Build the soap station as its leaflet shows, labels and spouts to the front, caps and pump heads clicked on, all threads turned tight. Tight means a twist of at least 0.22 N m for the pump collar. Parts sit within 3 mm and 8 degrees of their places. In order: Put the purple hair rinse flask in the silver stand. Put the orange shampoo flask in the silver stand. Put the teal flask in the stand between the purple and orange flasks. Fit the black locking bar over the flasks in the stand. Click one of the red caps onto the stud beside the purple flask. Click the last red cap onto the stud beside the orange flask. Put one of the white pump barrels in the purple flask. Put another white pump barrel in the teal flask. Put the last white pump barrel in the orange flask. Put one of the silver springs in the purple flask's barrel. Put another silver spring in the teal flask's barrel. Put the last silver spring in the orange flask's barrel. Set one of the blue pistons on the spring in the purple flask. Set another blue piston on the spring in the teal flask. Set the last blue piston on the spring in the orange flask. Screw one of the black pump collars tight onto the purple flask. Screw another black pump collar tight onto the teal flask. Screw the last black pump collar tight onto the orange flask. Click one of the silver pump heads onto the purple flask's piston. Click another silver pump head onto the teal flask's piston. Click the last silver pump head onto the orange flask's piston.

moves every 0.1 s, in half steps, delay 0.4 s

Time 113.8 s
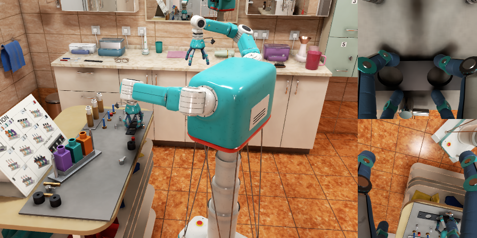C528 R522639688500600499441499419126t500427623i572500623m500572623r428500623e588607709 L434712635500600500437500578060t500537622i538500623m500463623r464500623e445634568

L495396488
L482400466500504500500
L470414444500506500500
L455440423500508500500
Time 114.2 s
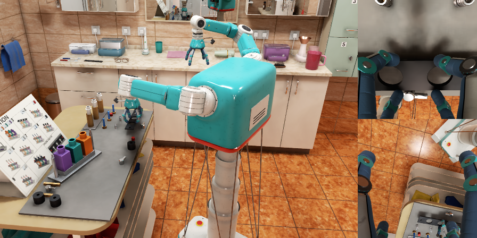C528 R521639688500600499441499419126t500427623i572500623m500572623r428500623e588607709 L433702635500600500437500578060t500537622i538500623m500463623r464500623e443627566

L446464409499510498500
L444478403499510498500
L444484403500510500500
L443486402500512500500
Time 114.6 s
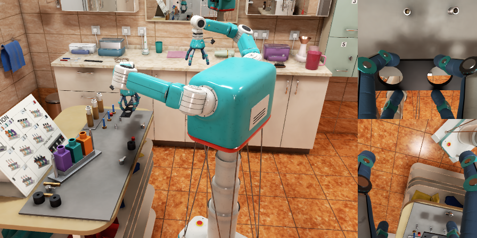C528 R521639688500600499441499419126t500427623i572500623m500572623r428500623e588607709 L430681628500600500439500579060t500537622i538500623m500463623r464500623e439615557

L445486401500512500500e490484418
L445486401500510500500e495486419
L443484402500510500500
L443486402497510500500
